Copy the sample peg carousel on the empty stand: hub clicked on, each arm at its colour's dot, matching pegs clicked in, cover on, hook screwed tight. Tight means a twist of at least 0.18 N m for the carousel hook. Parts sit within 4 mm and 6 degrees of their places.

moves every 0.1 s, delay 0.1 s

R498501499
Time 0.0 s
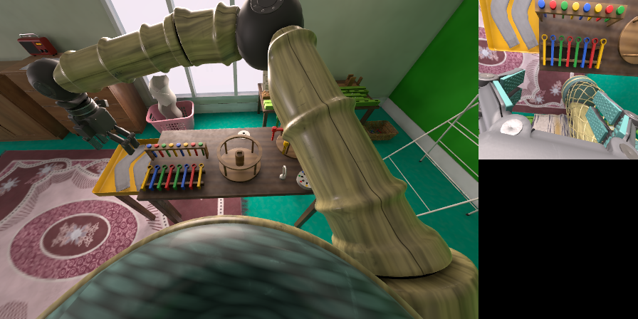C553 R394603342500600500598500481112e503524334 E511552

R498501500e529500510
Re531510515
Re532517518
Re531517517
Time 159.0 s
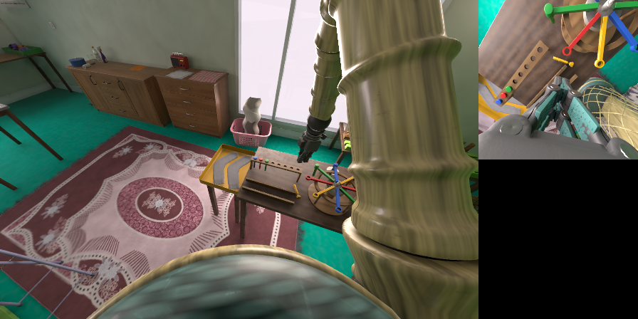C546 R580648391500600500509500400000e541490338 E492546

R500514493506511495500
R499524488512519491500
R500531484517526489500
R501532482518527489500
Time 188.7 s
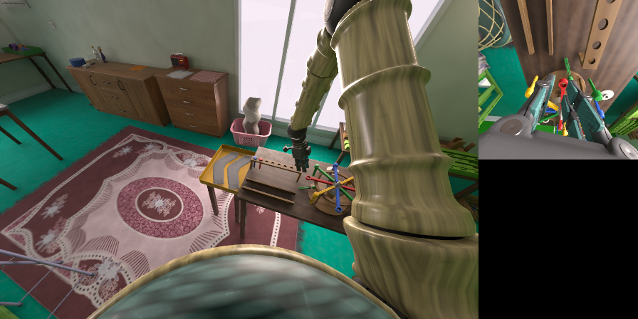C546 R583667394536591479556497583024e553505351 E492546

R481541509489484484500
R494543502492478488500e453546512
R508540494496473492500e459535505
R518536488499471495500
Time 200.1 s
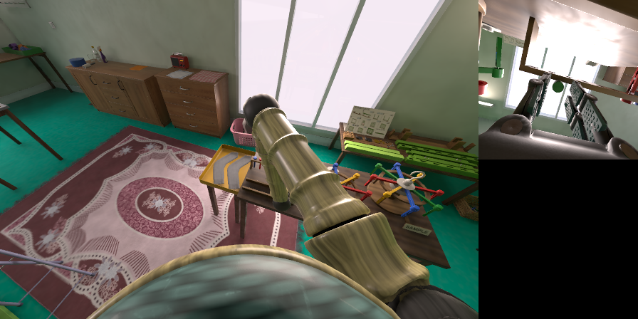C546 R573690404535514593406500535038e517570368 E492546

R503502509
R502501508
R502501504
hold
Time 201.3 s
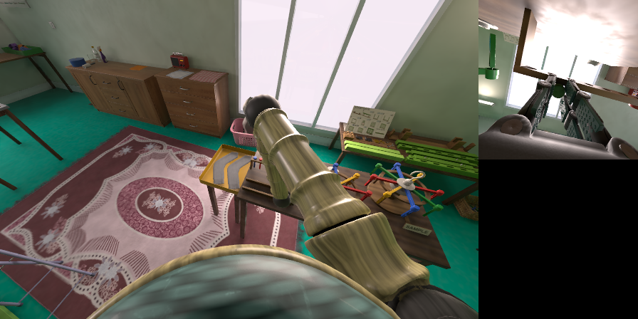C546 R575690409536512593407501536020e518570368 E492546

R498479495
R497475493
R497478493
R498484495
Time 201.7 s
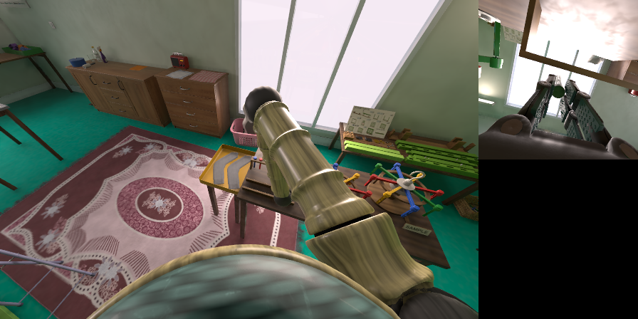C546 R574683407536512593407501536020e517562367 E492546

R499492498
hold
hold
hold
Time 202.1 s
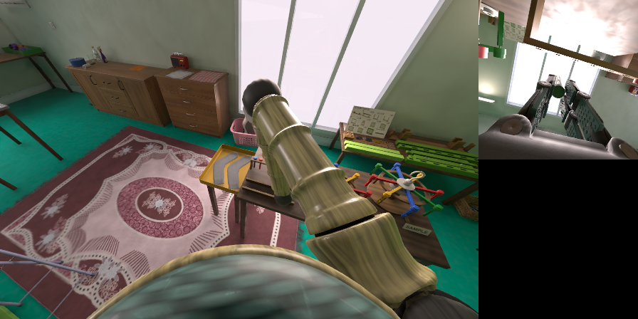C546 R574678405536512593407500536020e516558366 E492546

hold
hold
R502499500500501500500
R504497501
R505496501499502500500
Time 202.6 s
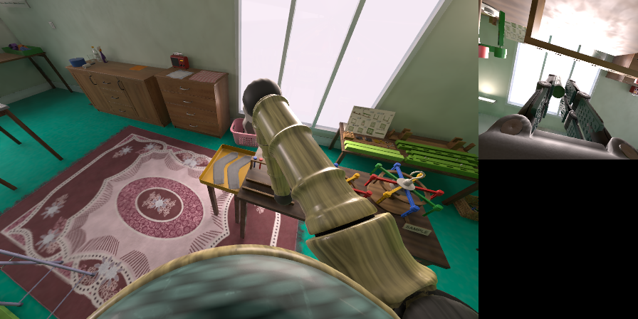C546 R574677405537512592407500537020e516558366 E492546

R507494501499503501500
R509492501499504501500
R511490502498505501500
R513489501498505501500
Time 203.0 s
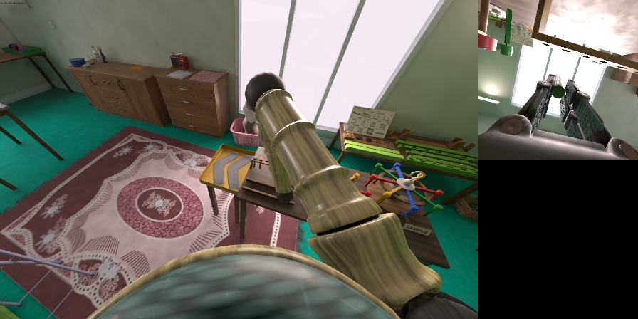C546 R578674406541514590409500541020e517554366 E492546

R514487501498506501500
R516485501497507501500
R517484501497507501500
R519483500497508502500
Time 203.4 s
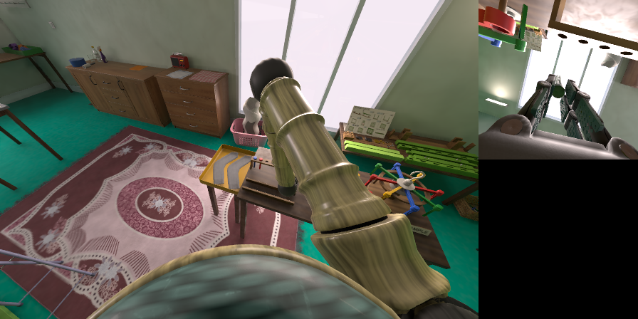C546 R584668407549518585413500549020e521545364 E492546

R520481499497509502500
R521480498497509502500e515465491
R521480497496510502500e518465490
R522479496496511503500
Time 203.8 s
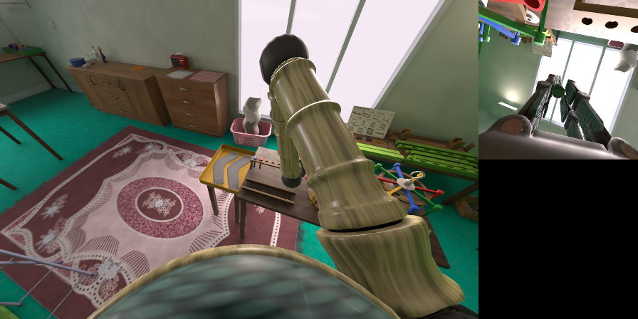C546 R593660406559523578420500560020e526533362 E492546

R523477495496511504500
R524476493496512504500e518461483
R524475491496513504500e520459481
R526475490496513505500e520460480
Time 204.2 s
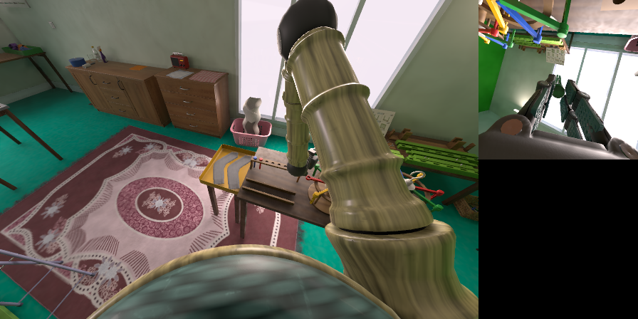C546 R604649404570531565432500573020e534517357 E492546

R527475488496514505500e521462479
R527475485495516506500e523461476
R528474482495517507500e523461473
R529474479496518508500e525463472
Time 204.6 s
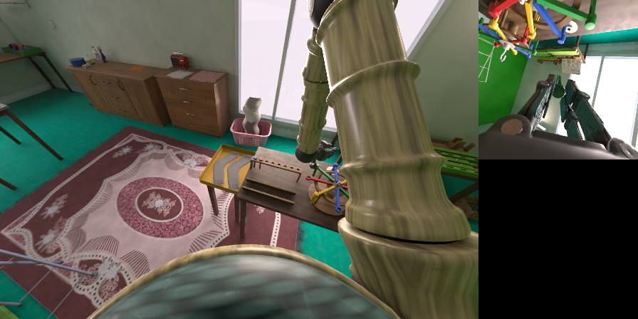C546 R615638398579541546449500586020e543502348 E492546

R531477476497519509500e528467473
R533481474497520509500e533471474
R534485470497520509500e539475473
R535489465498521510500e545477472
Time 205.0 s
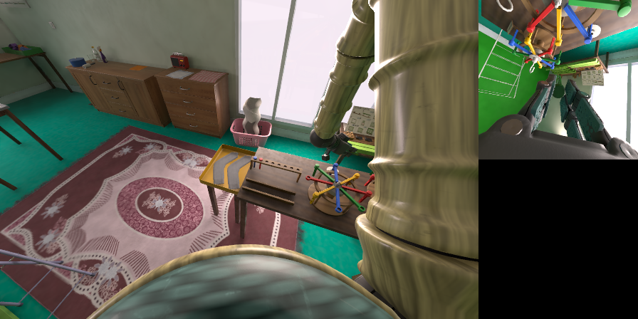C546 R629629387582554521476500597020e556488337 E492546

R535491462499522510500e550480471
R532493461499522511500e551483469
R528497460500522511500e551486467
R525500458501522512500e551488465
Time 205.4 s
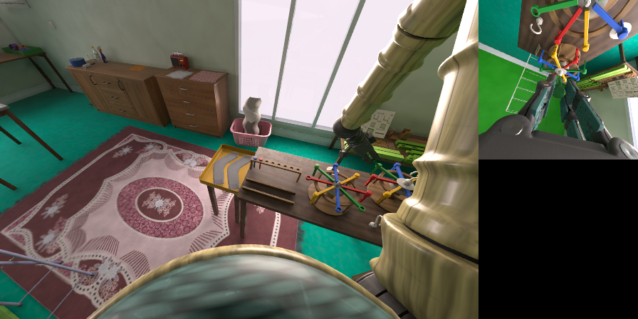C546 R643625371574567495507500600020e577480326 E492546

R522503455502523513500e550490463
R518507453504524515500e548492461
R513513453506525516500e544494461
R507517457508525517500e537496464
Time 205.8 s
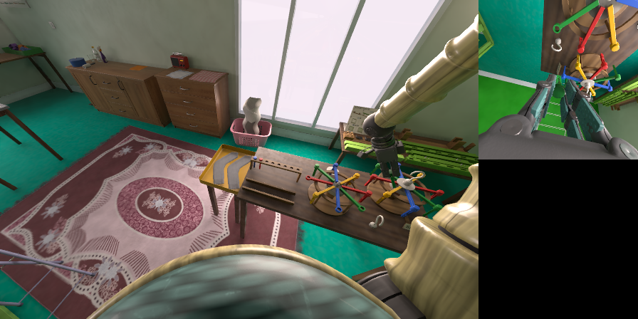C546 R651627351553582477541500591020e598476311 E492546

R501520464510523516500e527497471
R496519475510520514500e518498480
R493517485510516511500e512499487
R493515493509513509500e509500491
